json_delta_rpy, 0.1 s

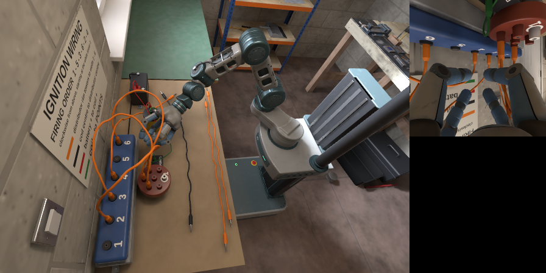R 695 43 1022, 70 59 -40, -24 72 65, 34, tips 0 -27 157, 27 0 157, 0 26 157, -30 0 158. Base. Camera 638 479 1715, -19 -53 -83, -98 15 14

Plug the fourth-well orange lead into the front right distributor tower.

{"arm": {"position": {"x": -22.8, "y": -10.4, "z": 5.2}, "rotation": {"roll": -2.4, "pitch": 3.2, "yaw": -0.4}}}
